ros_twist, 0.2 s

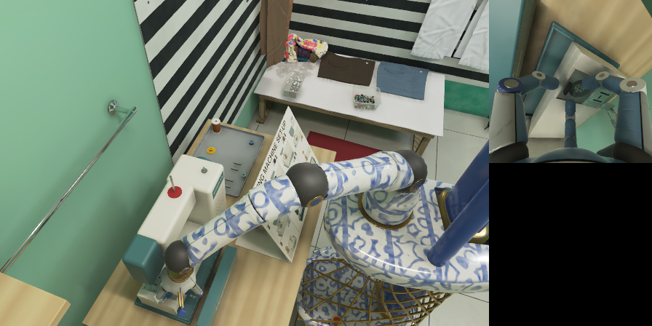R 635 290 78, 19 -6 -98, 96 -20 20, 39, tips 0 -27 132, 24 14 133, -24 13 132. Base. Camera 391 650 1102, 9 -63 -77, -99 -13 -1

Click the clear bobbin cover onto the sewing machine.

twist: {linear: {x: 0.004, y: 0.000, z: 0.000}, angular: {x: 0.00, y: 0.00, z: 0.00}}
gripper: {position: 0.039}
thumb: {thumb_x: 0.000, thumb_y: 0.000, thumb_z: 0.000}
index: {index_x: 0.000, index_y: 0.000, index_z: 0.000}
middle: {middle_x: 0.000, middle_y: 0.000, middle_z: 0.000}
cmd_vel: {linear: {x: 0.000, y: 0.000}, angular: {z: 0.00}}
